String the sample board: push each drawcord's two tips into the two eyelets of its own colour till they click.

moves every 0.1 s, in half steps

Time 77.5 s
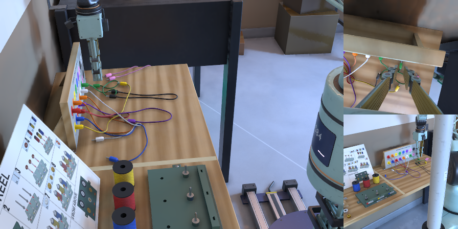C533 R427672587500600500485500599022e508509549

R499538498
R502536499
R500528500
R498518501
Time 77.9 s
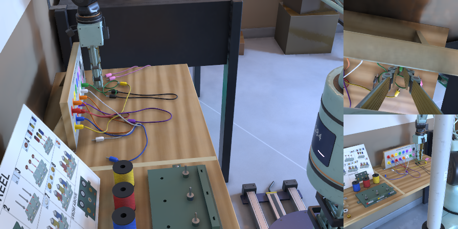C533 R427679586500600500485500599022e505514550

hold
R500502500
R502500499500500500478
hold
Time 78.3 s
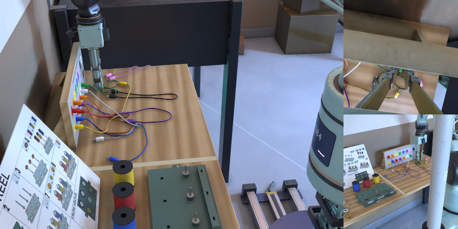C533 R427680586500600500485500599022e505515551

hold
hold
hold
hold
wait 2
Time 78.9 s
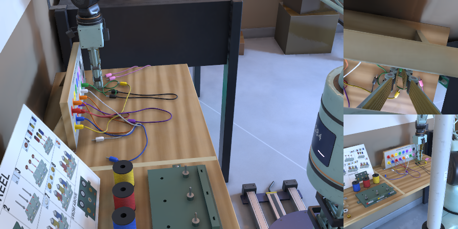C533 R427680586500600500485500599011e505514550

R510498501
R521492503
R527470504
R524448501
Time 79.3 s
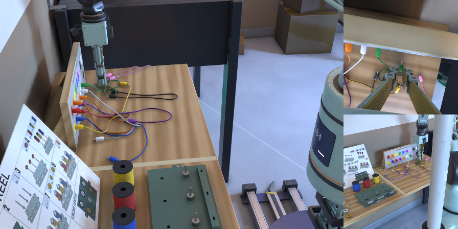C533 R431676587499600500486500599011e507511551

R515426479
R506426451501502497500
R502440422
R500458407
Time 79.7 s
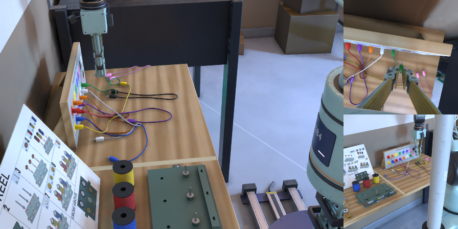C533 R433663576499600501487499599011e513498543

R499470398
R501470395498502497500
R500472396
R501474397
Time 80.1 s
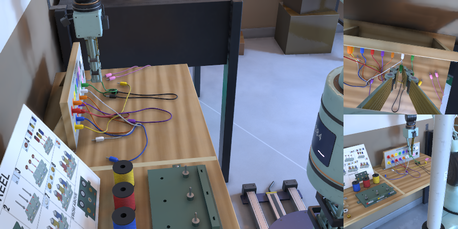C533 R433657557499600502487498599011e514490529

R501476405
R503478415
R499484432497502499500
R494490447
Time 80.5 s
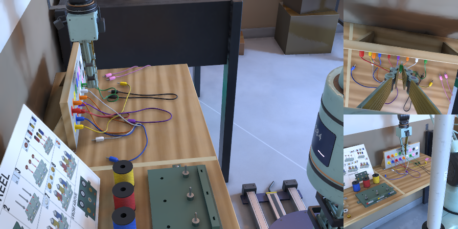C533 R433653539500600502488498599011e515485518

R487500468
R481506486
R479506497
R478502500
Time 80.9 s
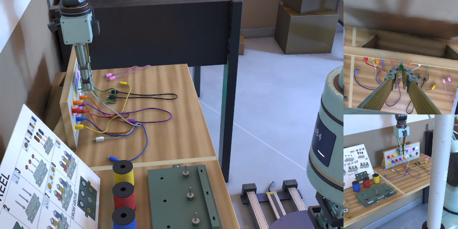C533 R429653535500600501488500599011e513487516

R480498499
R484500498
hold
R493502500499500503500
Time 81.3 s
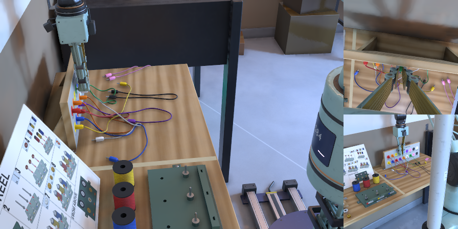C533 R427653534500600500488500599011e511488516

hold
hold
hold
hold
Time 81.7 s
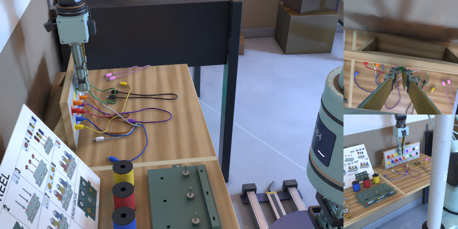C533 R427653534500600500488500599011e512488516

hold
hold
hold
hold
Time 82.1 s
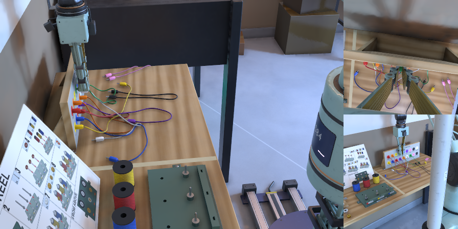C533 R427653534499600500488500599011e512488516

hold
hold
R493500500
R487500499
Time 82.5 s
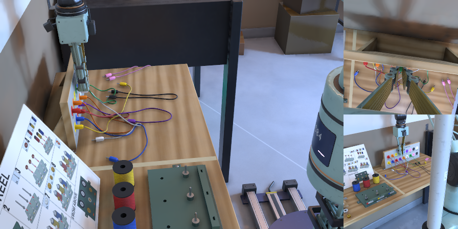C533 R426653534500600500488500599011e511488516

R483500499
R482502497
R483502499
hold
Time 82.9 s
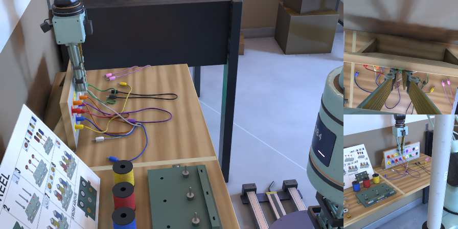C533 R425653534501600500488500599011e510490516

hold
R493500500
R497500499501500502510
R497500499501500502508
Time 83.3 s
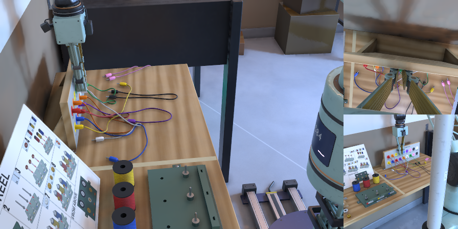C533 R425653534501600501488500599013e510490516

hold
hold
R503498501
R508492502
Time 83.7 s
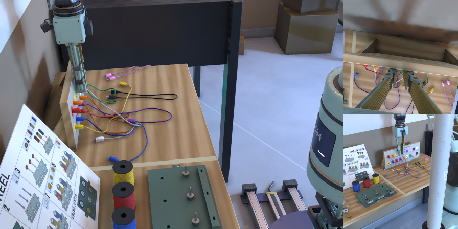C533 R425653534500600501488499599019e511489516

R512482504500500500503
R519468514
R524464527500504500500
R535488554500510500500
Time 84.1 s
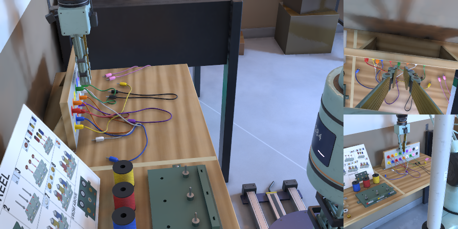C533 R429647538499600501490499600022e515484517

R540522577499516498500
R541546590499518498500
R542548592499518498500
R543546589500516500500
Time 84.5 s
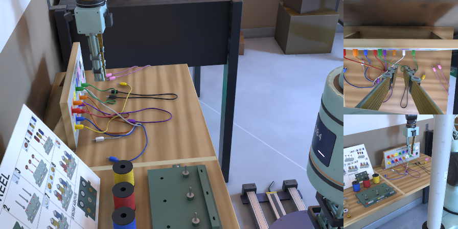C533 R438655557500600499503501600022e516486529

R542546587502516499500
R545544588503516501500
R540546588503516501500
R541546586502516499500
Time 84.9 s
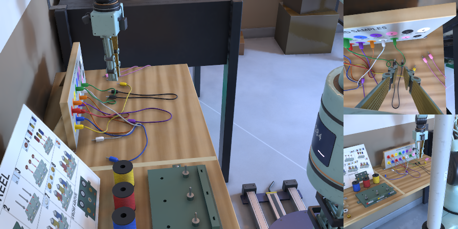C533 R446665575500600499514501599022e517491542

R535538577502516499500
R530530562503512501500
R522522545503508501500
R513514527
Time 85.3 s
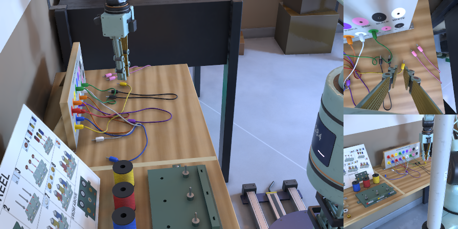C533 R452671586500600499522501598022e519495552

R507508515504504500500
hold
R501500502502500499500
hold
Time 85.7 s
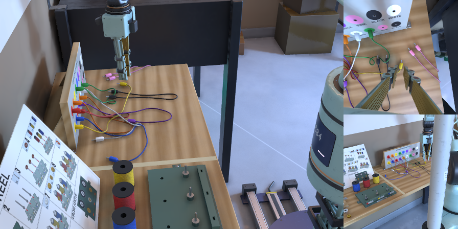C533 R453672588500600500523500597022e519496553

R500500500
hold
hold
R500512500
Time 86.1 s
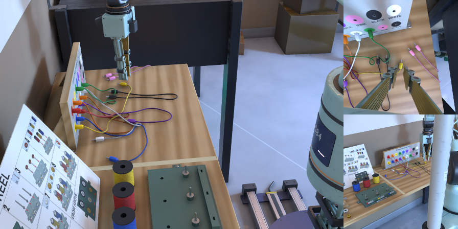C533 R453672588500600500523500597022e519496553

R502524499500502500500
R502536499
R502536499
R500528500
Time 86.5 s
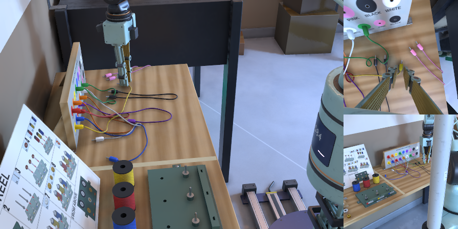C533 R453678588500600500524500597022e516500554

R500516500
R500506500
hold
R500500500500500500478
R500500500
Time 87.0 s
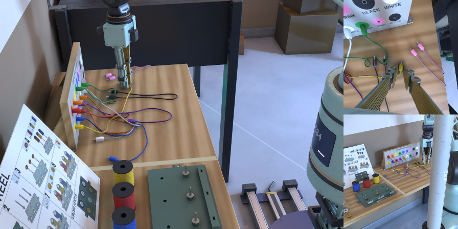C533 R453680588500600500524500597022e516501554

hold
hold
hold
hold
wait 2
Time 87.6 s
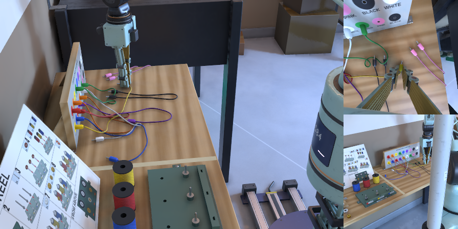C533 R453680588500600500524500597012e516501554

R500488500
R500472500
R500442496
R497422488
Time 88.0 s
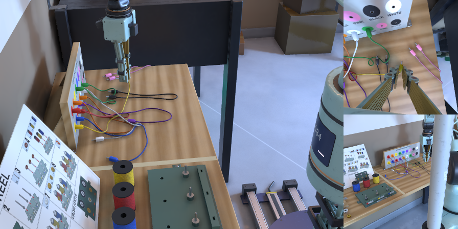C533 R453672588499600500524500597012e518497553

R491414463499494498500
R481422436499488498500
R473444410501484497500
R469458396501484497500
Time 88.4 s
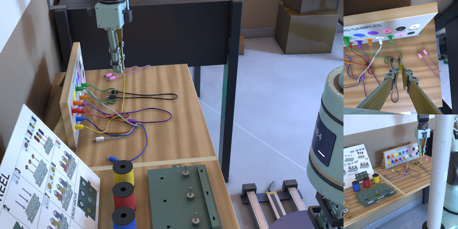C533 R449657573499600501516499599012e522486542

R468470390499482498500
R470470391497482499500
R469470392496482500500
R469470392496482500500
